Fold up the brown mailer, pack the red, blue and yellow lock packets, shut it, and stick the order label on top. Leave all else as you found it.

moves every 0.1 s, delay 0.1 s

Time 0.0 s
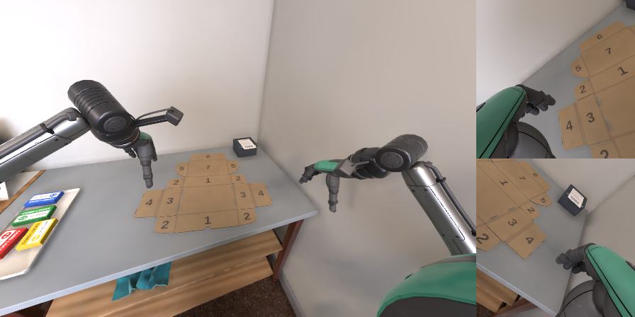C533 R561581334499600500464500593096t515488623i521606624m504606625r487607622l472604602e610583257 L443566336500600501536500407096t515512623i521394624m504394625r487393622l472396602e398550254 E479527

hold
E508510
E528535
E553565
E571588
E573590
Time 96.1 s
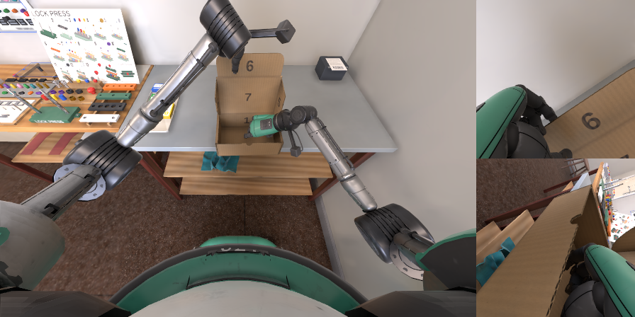C557 R517620354496588548400499493050t515502624i515590625m506543574r490541567l479539559e581591264 L498557370498591542504542409021t515479624i515428625m506457574r490460566l479461560e435567293 E500552

Lt500495500i500505500
Lt500496500i500505500
Rt503501500i504506500 Lt500496500i500505500
Lt500496500i500506500
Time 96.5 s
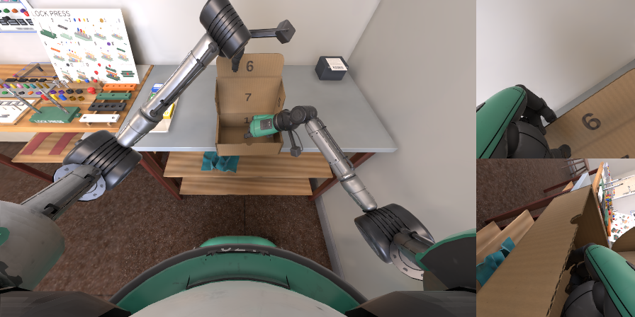C557 R517620354496588548400499493050t515502624i515590625m506543574r490541567l479539559e581591264 L498557370498591542504542409012t515473624i516434626m506457574r490460566l479461560e435567293 E500552

Lt500496500i500506500
Rt504501500 Lt499496500i500506500
Lt500496500i501506500
Lt500496500i501506500
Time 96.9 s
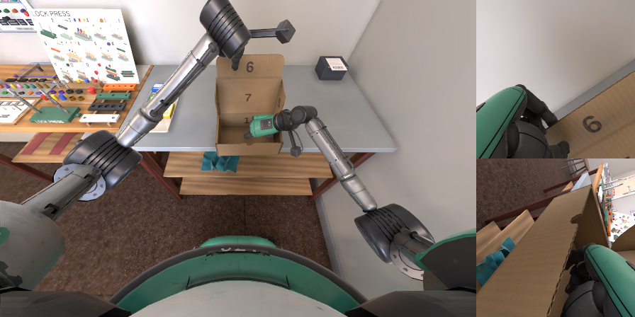C557 R517620354495588548400499493049t515502624i515591625m506543574r490541567l479539559e581591264 L498557370498591542504542409004t515468624i516441626m506457574r490460566l479461560e435567293 E500552

Lt500496500i501507500
Rt504502501 Lt500496500i501506499
Lt500496500i500505499
Lt500498499i500504499
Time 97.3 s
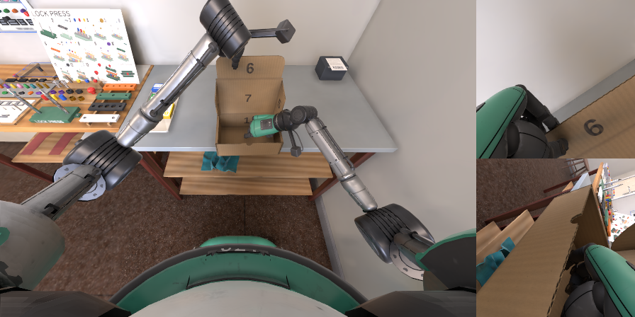C557 R517620354496588548400499493049t515503624i515591625m506543574r490541567l479539559e581591264 L498557370498591542504542409000t515464625i517447626m506457574r490460566l479461560e435567293 E500552

Lt501492497i501509497m500500498r500500498l500500498
Lt501486495i503516494m500500497r500500497l501500497
L499502503503500500500t502482493i503517492
L499503501512500500500t502482493i503515493m501500497r500500497l501499497
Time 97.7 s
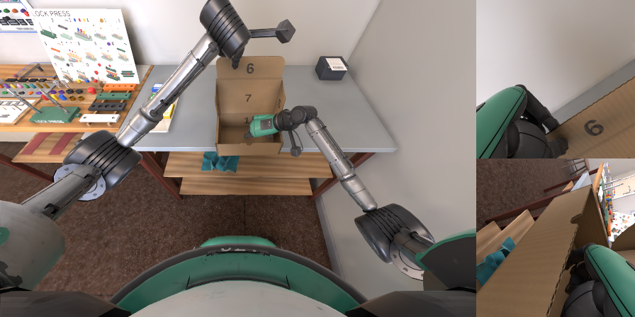C557 R517620354496588548400499493049t515503624i515591625m506543574r490541567l479539559e581591264 L497557370498591542504542409000t515464624i517450625m506457572r490460564l479461558e435567293 E500552

L500506501522500500500i501514494m501500497r500500497
L500509503528499501500t501484494i501515494m500500497l500500498
L499512508527500501500m500500497r500500497l500500498
Rt504502500 L499516514520500501500
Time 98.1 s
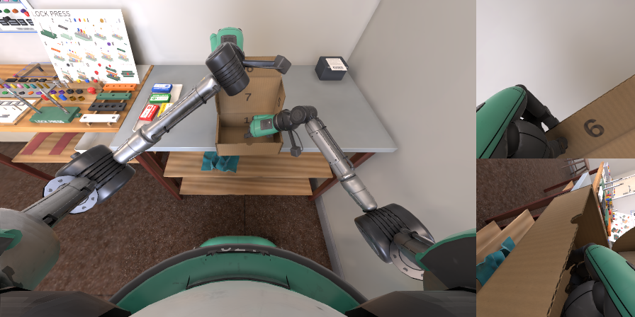C557 R517620355496588548400499493049t514503624i515591625m506543574r490541567l479539559e581591264 L498557371497574567504567426000t515463624i516448626m506457569r490460561l479460555e430573288 E500552

L499520519512500501500i503518492m500500497r500499497l500499498
L499523519509500501500e496504495
L499525513510500500500m500500497r500499498l500499498e495506493
L499528503513500500500
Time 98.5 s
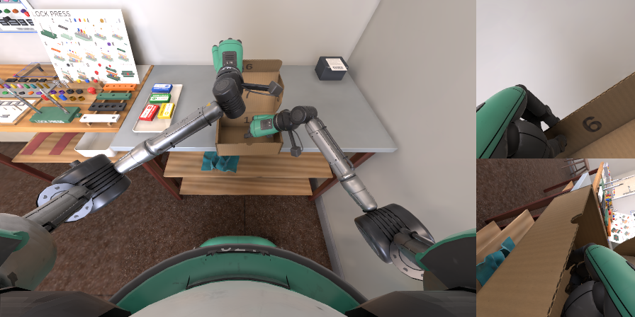C557 R517620355496588548400499493049t514503624i515591625m506543574r490541567l479539559e581591264 L497562376497560580503580440000t516459622i520447626m506457566r490459558l479459553e427576285 E500552

Rt504503501 L500531495515500501500t501490497i499519492m500499498r500499498
Ri505505500 L501532492516500501500
L500532493517500501500
L499530497517500501500t503487495m500499499r499498499l500499499
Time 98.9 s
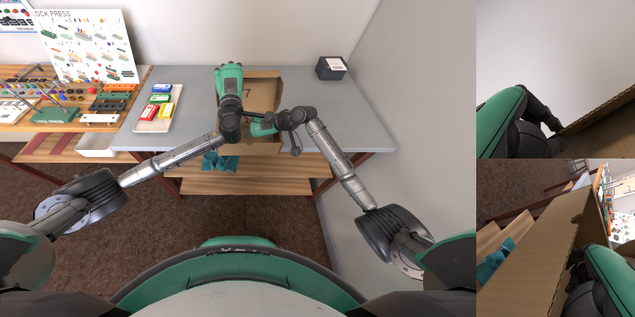C557 R517620355496588548400499493049t514503624i515591625m506543574r490541567l479539559e581591264 L498571374497541591503591459000t515461624i518447626m506456563r490458556l478459552e425581279 E500552

L499526500514500501500
L500519502507500501500
Rt504502500
Ri505504500
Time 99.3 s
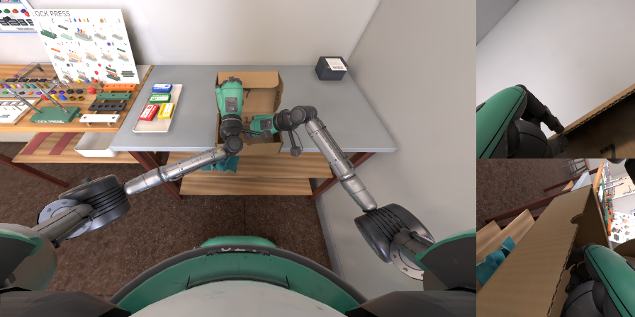C557 R517620355496588548400499493049t514503625i515591625m506543574r490541567l479539559e581591264 L498576372497523597501597477000t516461623i517444627m506455563r490457555l478458551e427583277 E500552

Lt502488496i503523491
L499508503t501493497i501514495
L499506503t500499500i500503500
L498504503498499500500t501501500i501499500
L498502502t501502500i501499500
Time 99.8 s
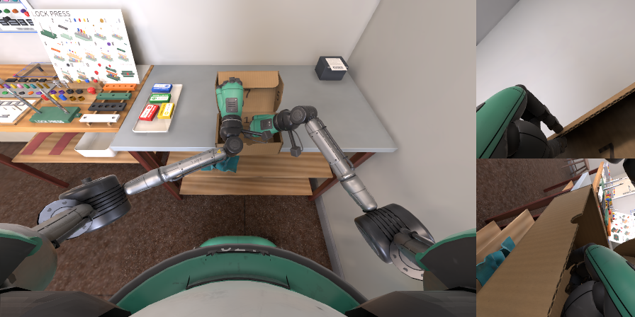C557 R517620355496588548400499493049t514503624i515591625m506543574r490541567l479539559e581591264 L498577372497523597501597477000t515461624i516442627m506455563r490457555l478458551e427583277 E500552

L498499502t501502500i501500500
L498498502t500503500i500500499
L498498503t500508500i500494498m500501503r500502502l500501502
L498499503t499514501i499489497m500500504r500501504l500501503
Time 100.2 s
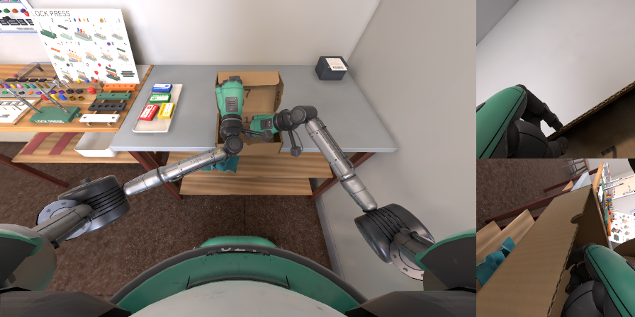C557 R517620355496588548400499493049t514503624i515591625m506543574r490541567l479539559e581591264 L498575371496524597501597476002t516464624i517438627m506455563r490457555l478458551e426584276 E500552

Ri505503500 L498498502t499518501i498483496m500501508r500502507l501502506
L499496500t499520501i498480496m500501508r500501506l501501503
R500511501499500498500 L499493497t500516500i499485499m500502505r500501503
R501503504501501498500 L499492496t500509500i500494502m500501505r500500502l500500502
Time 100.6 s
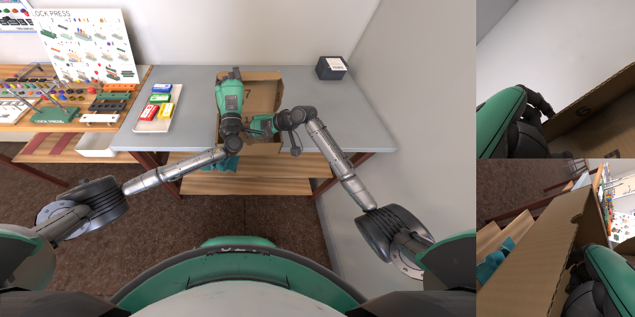C557 R517620354496588548400499494049t515503624i515591625m506543574r490541567l479539559e581591264 L498573370496524597501597476032t515484625i515418623m506456571r490459562l478460556e426583276 E500552

R499497509504501498500i504503500 L498491494498500500500t500502500i500501503m500500504r500500502e493497500
R491496517508501499500 L495491491495500500500m500499504
R484496523511501499500t498499500 L488489486491500499500t500499500i500502500r500500502l500500502
R481498525512501500500t497498500i497498500 L478489480483500499500m500499500
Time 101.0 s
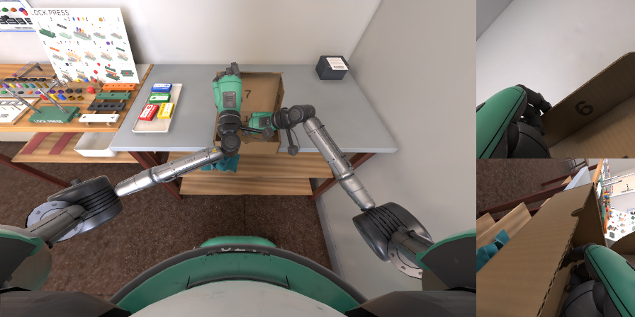C557 R515618359497584555400500495049t518505625i519594625m506543574r490541567l479539559e580590263 L496570366496529596501596471038t515489625i515416626m506456576r490459564l478460558e423583274 E500552

R484499525510500500500i496497500 L468494478477499500500m500500498l501500501
R490500525 L460507482472498502500l501501501e467489488
R495500526502500500500 L455520490469496504500e468485491
R497501527 L453530497469496505500e471484492
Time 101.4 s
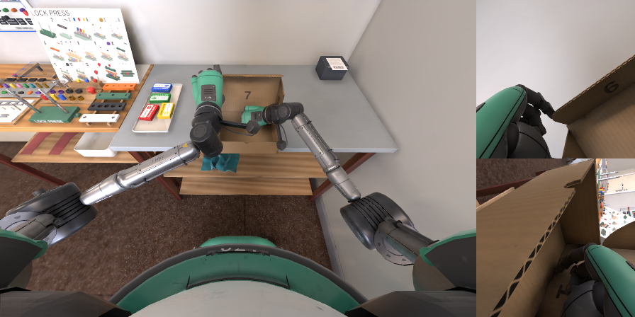C557 R510618370497577563400501495049t515503625i516591625m506543574r490541567l479539559e575590269 L483570358494559581502581441038t515489625i515416625m506456575r490459566l479461559e412581269 E500552

R498501526 L454535500469496505500e476484493
R498500524 L453537502470495505500e479484496
R498496516500500500500e495489514 L455534502472495505500
R499491497498500500500 L461531502475496504500
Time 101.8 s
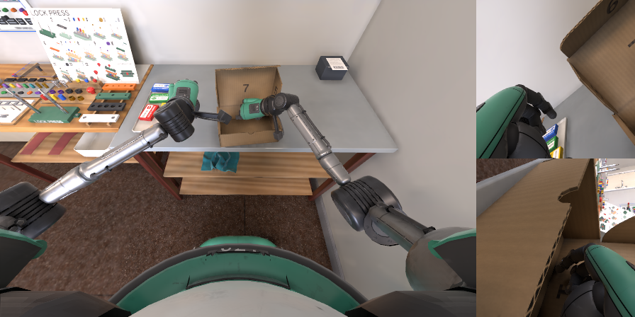C557 R508618380497577564400501495049t515503625i515591625m506543574r490541567l479539559e569585277 L463585357484586549502550413037t515489625i515416625m506456574r490459566l479461560e401574266 E500552

R501484480496500500500 L469524501480497504500
R502480470495501500500e520503490 L478518500485498503500
R503472469493503500500 L486511500491499502500
R506463471488508500500 L494505501496499501500
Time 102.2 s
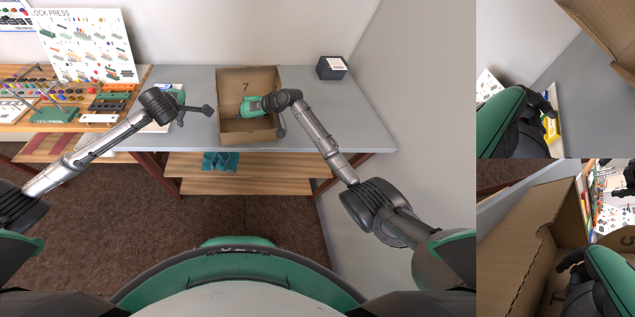C557 R509611372498580559400501496049t515503625i515591625m506543574r490541567l479539559e574585276 L451595356479595524504526403037t515489625i515416625m506456574r490459566l479461560e397570266 E500552

R512457472485514502500
R523457473484519505500
R535464473485522508500 L500500499
R548473475487525511500
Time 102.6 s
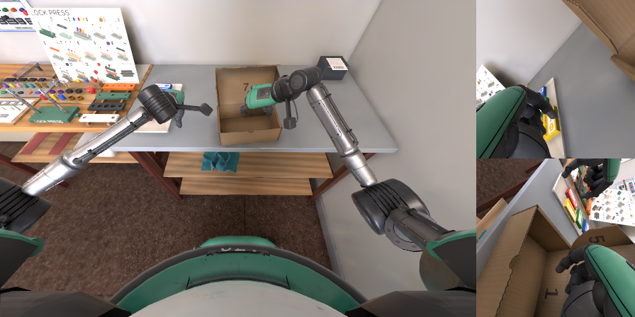C557 R516595360505591542401497517049t515503625i515591625m506543574r490541567l479539559e580584274 L450596356478595522504524403037t515489625i515416625m506456574r490459566l479461560e397570266 E500552

R556483477489527514500e525509469
R560488481490528515500e522509465
R561493488491529514500e517508467
R560500501494531513500
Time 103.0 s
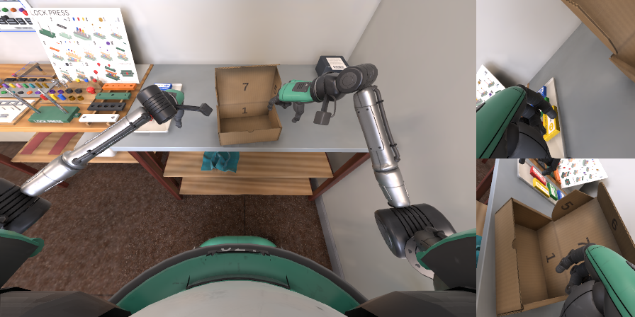C557 R539589351499596527417484553049t515503625i515591625m506543574r490541567l479539559e589587263 L449596356478595522504524403037t515489625i515416625m506456574r490459566l479461560e397570266 E500552

R557509511496531511500
R552513517497529510500
R545512517497525508500
R534510513498519506500
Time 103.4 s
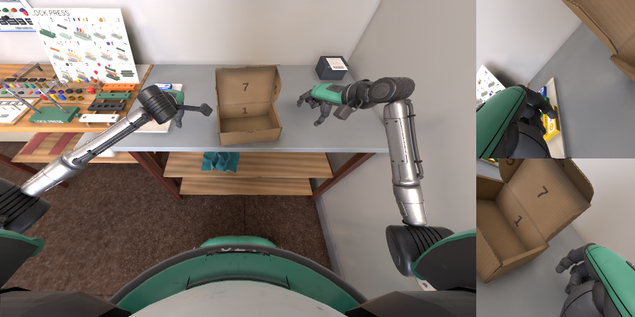C557 R560592356493597522448477582049t515503625i515591625m506543574r490541567l479539559e592589254 L450596356478595522504524403037t515489625i515416625m506456574r490459566l479461560e397570266 E500552

R522506509499513504500
R511503504
hold
hold
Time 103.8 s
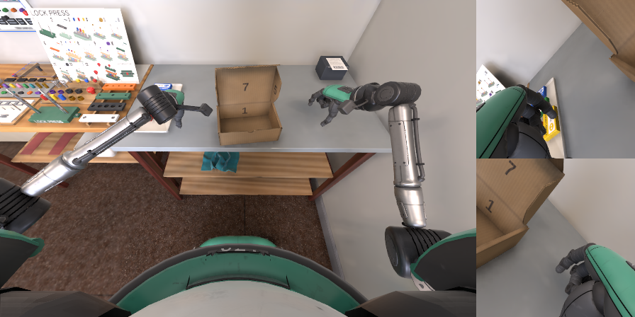C557 R568594359491597522462477590049t515503625i515591625m506543574r490541567l479539559e592590253 L450596356478595522504524403037t515489625i515416625m506456574r490459566l479461560e397570266 E500552

R500500500
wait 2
R500499499 L500499499
R500498497 L500499498
R500498497
hold
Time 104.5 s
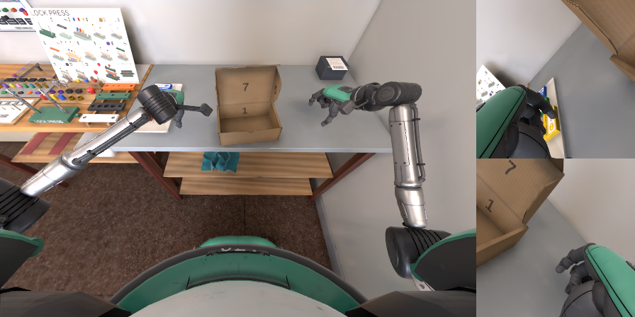C557 R568594359491597522462477590049t515503625i515591625m506543574r490541567l479539559e592590253 L450596356478595522504524403037t515489625i515416625m506456574r490459566l479461560e397570266 E500552

hold
hold
Lt500502500i501498501m500500502r500501501
Lt500508501i502491501m499498517r500502510l501501503
Lt500516500i504485501m498479540r499493535l501503519
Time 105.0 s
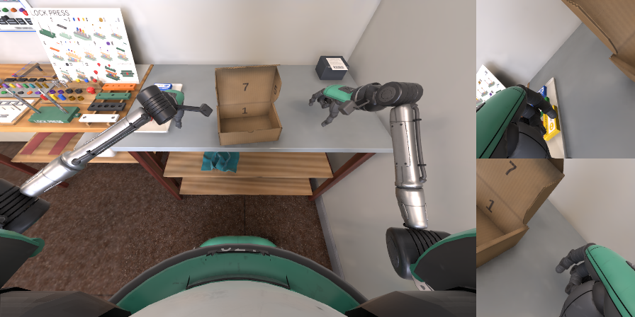C557 R568594358491597522462477590049t515503625i515591625m506543574r490541567l479539559e592590252 L450596356478595522504524403039t515490625i515415626m506456576r490460566l479461560e397570266 E500552

Lt500520499i505485500m498456546r496461553l498483543
Lt500516498i505487498m499446534r498437544l493447543
Li503493498m500456512r499448523l490436524
Lm500476501r500466502l494454502
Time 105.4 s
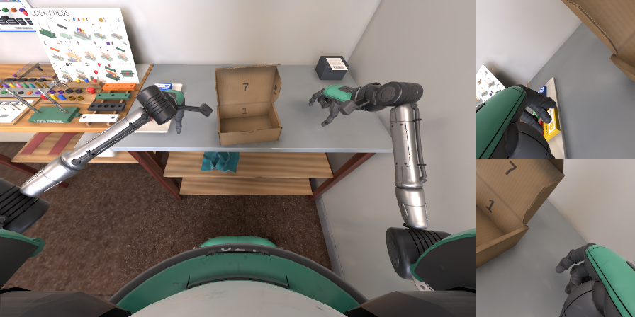C557 R568594358491597522462477590049t515503625i515591625m506543574r490541567l479539559e592590252 L450596356478595522504524403091t515510624i521397625m504410626r487416623l475431608e397570266 E500552

Lm500490499r500486498l499478493
Lm500496500
hold
Rt500499500i500501501m500500502r500499500
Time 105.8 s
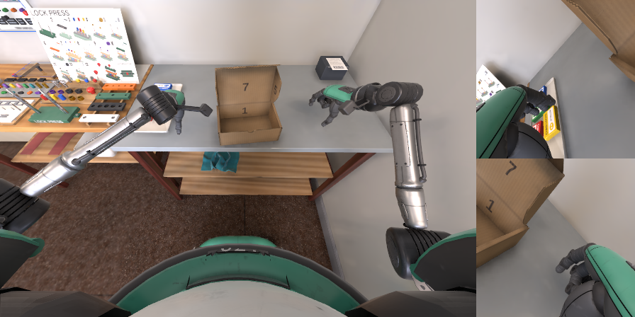C557 R568594358491597522462477590049t515503625i515591625m506543574r490541567l479539559e592590252 L450596356478595522504524403096t515512623i521394624m504394626r487394622l472396603e397570266 E500552

Rt500495500i501505501m499501515r499499505l500500502
Rt500490500i504510500m498519538r499504530l501498518
Rt500487499i505511499m498549547r497534553l498515542
Rt500489498i504509498m499559534r496561548l494550545
Rm500539514l491562527
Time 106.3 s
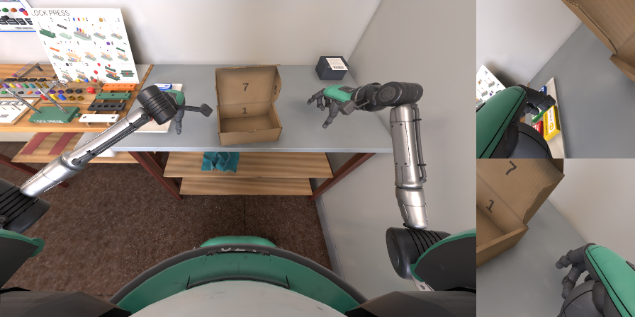C557 R568594358491597522462477590081t515492624i519603625m504572620r486554610l479542590e592590252 L450596356478595522504524403096t515512623i521394624m504394626r487393622l472396602e397570266 E500552

Rm500520500r501538503l493550503
Rt500499500m500509500r501516498l500520495
Ri501503499m500507500l501509495
Rr501503499l501505497
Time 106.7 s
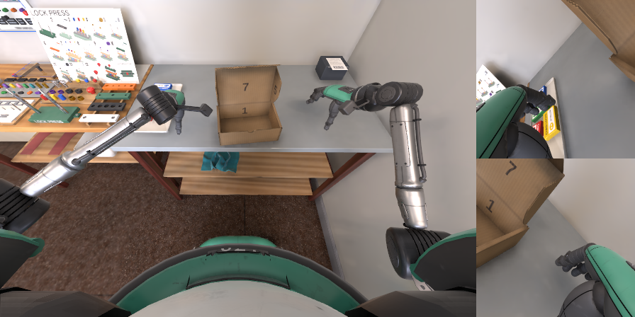C557 R568594358491597522462477590096t515487623i520602625m504603625r487604622l471600605e592590252 L450596356478595522504524403096t515512623i521394624m504394626r487393622l472396602e397570266 E500552

hold
hold
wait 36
B500503497
B502511488
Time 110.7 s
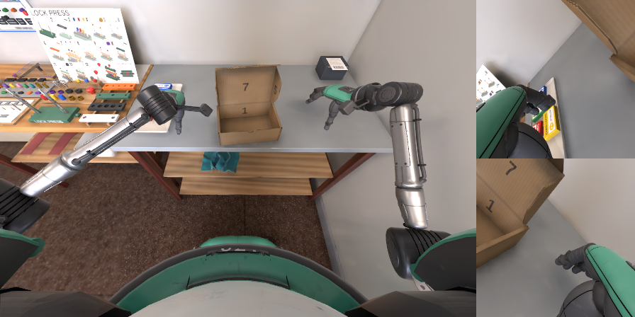C557 R568594358491597522462477590096t515488623i521603625m504606626r488607621l472602603e592590252 L450596356478595522504524403096t515512623i521394624m504394626r487393622l472396602e397570266 E500552

B504525474
B506538460
B508550449
B510557442
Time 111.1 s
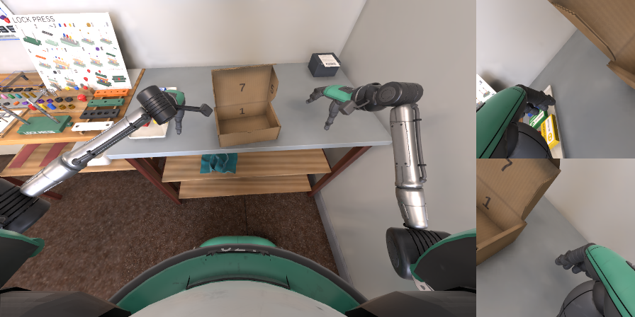C557 R568594358491597522462476590096t515488623i521603625m504606626r488607621l472603603e593590254 L449596356478595522504524403096t515512623i521394624m504394626r487393622l472396602e398570264 E500552

B512561438
L500500501 B512560437
B511556440
B509548448
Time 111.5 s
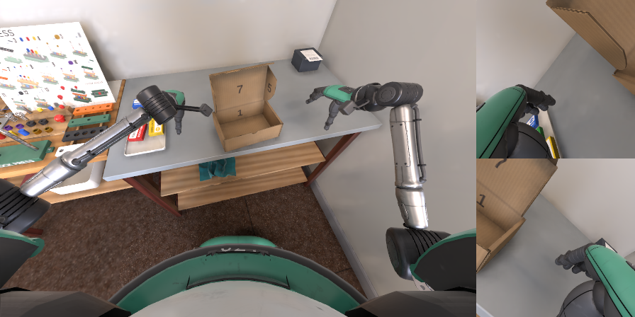C557 R568594358491597522462477590096t515488623i521603625m504606626r488607621l472603603e595590254 L450596356478595522504524403096t515512623i521394624m504394626r487393621l472396602e399570263 E500552

B506538460
B504526473
L503499499500500500500 B502512487
hold
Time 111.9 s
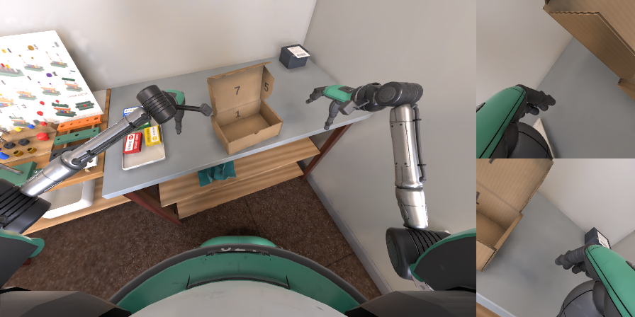C557 R569594358492597522462477590096t515488623i521603625m504606626r488607621l472603603e594590253 L450596356479595522504524403096t515512623i521394624m504394626r487393621l472396602e398570265 E500552

L503499500
hold
hold
hold
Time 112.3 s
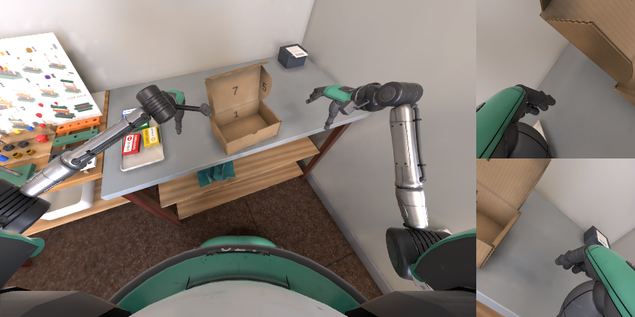C557 R568594358491597522462477590096t515488623i521603625m504606626r488607621l472603603e591590252 L449596356478595522504524403096t515512623i521394624m504394626r487393621l472396602e396570266 E500552

hold
hold
hold
hold
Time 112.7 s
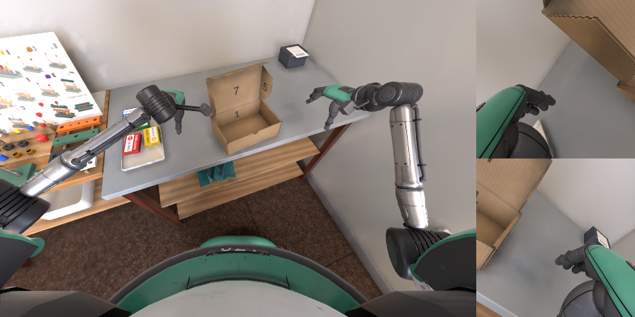C557 R568594358491597522462477590096t515488623i521603625m504606626r488607621l472603603e592590252 L450596356479595522504524403096t515512623i521394624m504394626r487393621l472396602e397570266 E500552

hold
hold
hold
hold
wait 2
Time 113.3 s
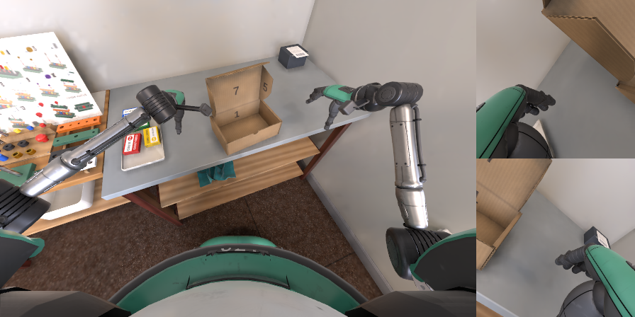C557 R568594358491597522462477590096t515488623i521603625m504606626r488607621l472603603e592590252 L450596356479595522504524403096t515512623i521394624m504394626r487393621l472396602e397570266 E500552

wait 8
L490500502498502499500t500499501i500501501m500502500r500501500
L478501503496503497500
L464502505495505496500
L455503507493506494500
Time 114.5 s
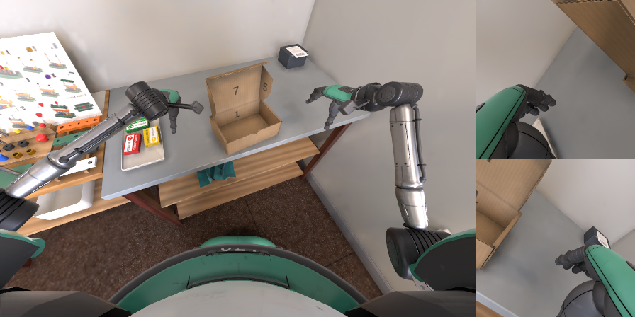C557 R568594358491597522462477590096t515488623i521603625m504606626r488607621l472603603e592590252 L444596356482596519502520402096t515512623i521396625m504395626r487394622l472396602e394568264 E500552

L447503509491508493500
L443504509490509493500
L441504509491509493500
L442505509491508492500
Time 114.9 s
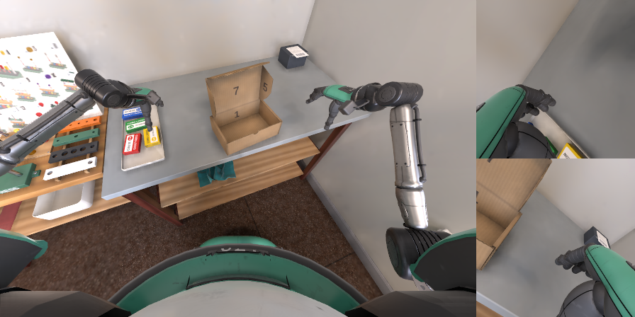C557 R568594358491597522462477590096t515488623i521603625m504606626r488607621l472603603e592590252 L422598359492599508492508401096t515511623i521396625m504395626r487394622l472396602e385559257 E500552

L449509508493506494500
L458515506496504496500
L470518504498502498500
L479517503
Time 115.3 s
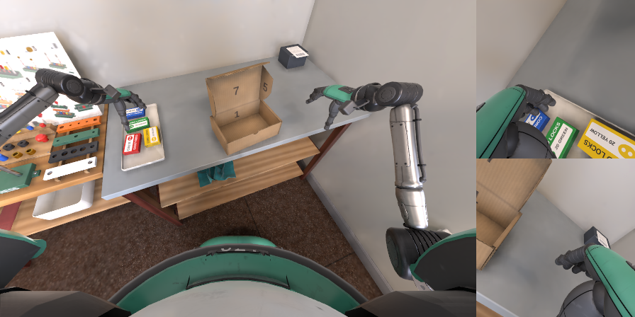C557 R568594358491597522462477590096t515488623i521603625m504606626r488607621l472603603e592590252 L403603362500600500485500401096t515511623i521396625m504395626r487394622l472396602e382555255 E500552

L489510501
L497504500
hold
hold
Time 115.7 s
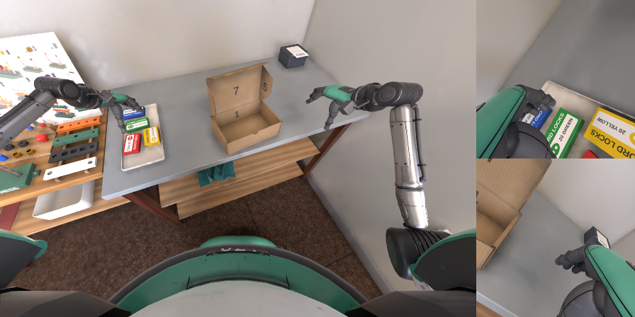C557 R568594358491597522462477590096t515488623i521603625m504606626r488607621l472603603e592590252 L399606362500600500484500401096t515511623i521396625m504395626r487394622l472396602e383556256 E500552

hold
L499503487500492500500
L498505474500483501500e485483476
L498507463500477501500
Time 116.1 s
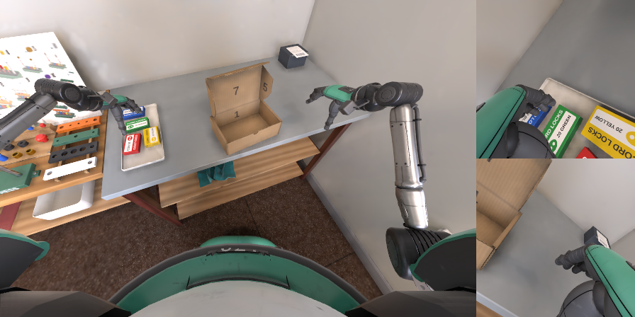C557 R568594358491597522462477590096t515488623i521603625m504606626r488607621l472603603e592590252 L398607357500600500496500400096t515511623i521396624m504395626r487394622l472396602e380553250 E500552

L499508462500476500500
L500513471500481499500
L500517483500488500500
L500519493
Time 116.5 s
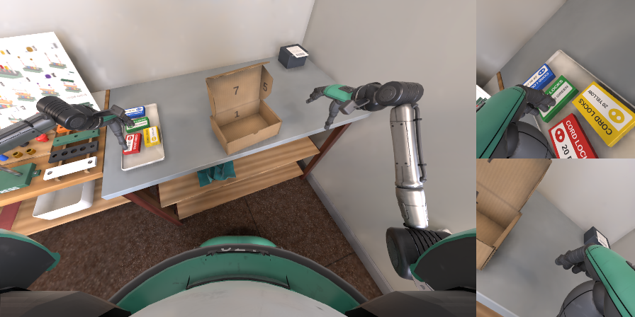C557 R568593358491597522462476590096t515488623i521603625m504606626r488607621l472603603e592590253 L398611346500600501520501402096t515511623i521396624m504395626r487394622l472396602e376546244 E500552

L500517498
L500515500
L500513500
L500508500
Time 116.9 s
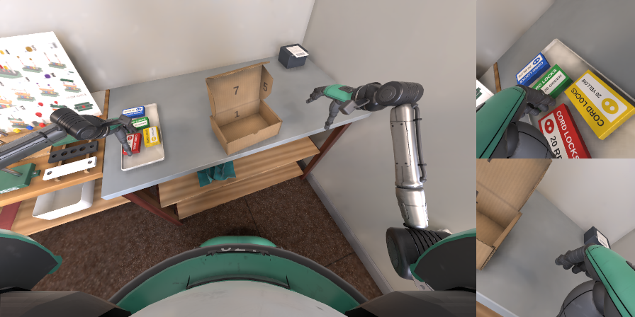C557 R568594358491597522462477590096t515488623i521603625m504606626r488607621l472603603e592590252 L399618345500600500523500403096t515511623i521396624m504395626r487394622l472396602e377549243 E500552

L500503500
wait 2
Lt500493501i500509501m500505500r500506500l500504502
Lt500487501i500514501m500511500r500511500l500508504
Lt500486501i500514501m500512500r500512500l500508504
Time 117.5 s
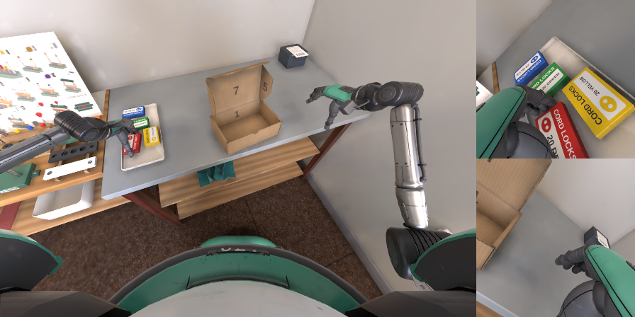C557 R568594358491597522462477590096t515488623i521603625m504606626r488607621l472603603e592590253 L398620345499600501523501403096t515510623i521398625m504396625r487396622l472397603e377550243 E500552

Lt501500501i500499500m500512500r500512500
Lt500498503i500502501m500499500r500501500l500504502
Lt499492504i500505501r500501500
Lt498486503i499507500m500498500r501501500
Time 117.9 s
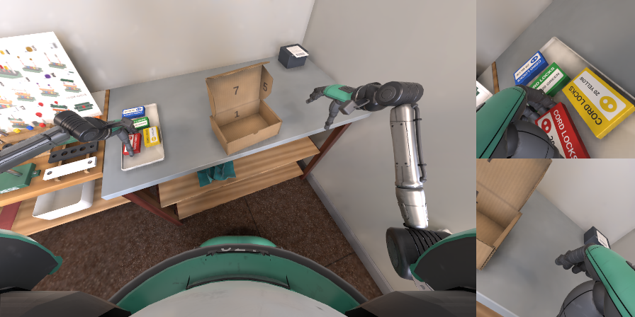C557 R568594358491597522462477590096t515488623i521603625m504606626r488607621l472603603e592590252 L398619345499600500522500403090t516509624i521403625m504405625r487406621l472405607e377550243 E500552

Li499506501r501501500
Li500507500m500502500
Li500508501r500503501
hold
